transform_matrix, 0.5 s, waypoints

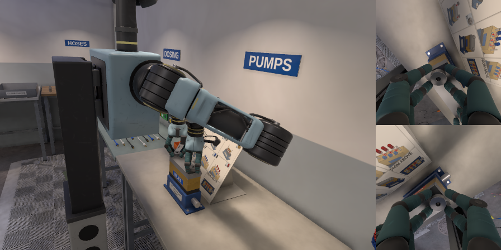R 271 -72 977, 0 0 -100, -61 -79 0, 21, tips 19 -19 131, 19 19 131, -19 19 131, -19 -19 131. L 271 65 978, -1 0 -100, 86 -51 0, 21, tips 19 19 131, 19 -19 131, -19 -19 131, -19 19 131. Base. Camera -144 -723 1410, 48 82 -32, 87 -49 5
right matrix: 0.794 -0.608 -0.001 0.271 -0.608 -0.794 -0.002 -0.072 0.001 0.002 -1.000 0.977; gripper: 0.021; thumb: 0.019 -0.019 0.131; index: 0.019 0.019 0.131; middle: -0.019 0.019 0.131; ring: -0.019 -0.019 0.131
left matrix: 0.508 0.861 -0.006 0.271 0.861 -0.508 0.000 0.065 -0.003 -0.005 -1.000 0.978; gripper: 0.021; thumb: 0.019 0.019 0.131; index: 0.019 -0.019 0.131; middle: -0.019 -0.019 0.131; ring: -0.019 0.019 0.131
base: 0.000 0.000 0.000

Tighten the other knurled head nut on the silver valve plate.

right matrix: 0.852 0.523 0.002 0.271 0.523 -0.852 -0.003 -0.072 0.000 0.004 -1.000 0.978; gripper: 0.012; thumb: 0.019 -0.014 0.131; index: 0.019 0.015 0.131; middle: -0.019 0.014 0.131; ring: -0.019 -0.015 0.131
left matrix: -0.597 0.802 -0.002 0.271 0.802 0.597 -0.001 0.065 0.000 -0.002 -1.000 0.978; gripper: 0.010; thumb: 0.019 0.013 0.131; index: 0.019 -0.014 0.131; middle: -0.019 -0.013 0.131; ring: -0.019 0.014 0.131
